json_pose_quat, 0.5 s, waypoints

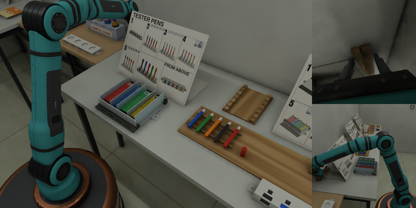R 752 295 19, 17 -47 -86, 96 28 4, 58. Base. Camera 155 -769 734, 37 63 -68, 84 -54 -5
{"arm": {"position": [0.752, 0.295, 0.019], "rotation": [0.219, 0.581, 0.771, -0.141], "gripper": 0.058}, "base": [0.000, 0.000, 0.000]}

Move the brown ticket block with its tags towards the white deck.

{"arm": {"position": [0.754, 0.294, 0.018], "rotation": [0.204, 0.578, 0.775, -0.155], "gripper": 0.006}}
